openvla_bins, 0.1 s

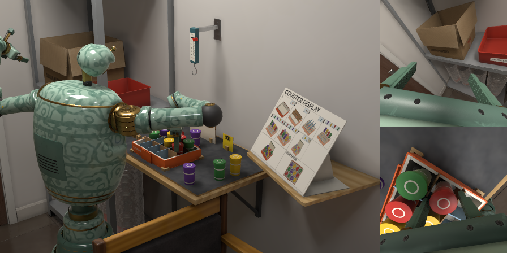R -55 86 2400, 0 93 36, -13 36 -93, 61. L -843 -361 2636, 20 5 98, 75 63 -19, 110. Base. Camera 1033, -1 -93 -36

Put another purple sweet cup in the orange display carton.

129 117 125 128 129 126 140 128 128 128 128 128 128 255 128 128 128
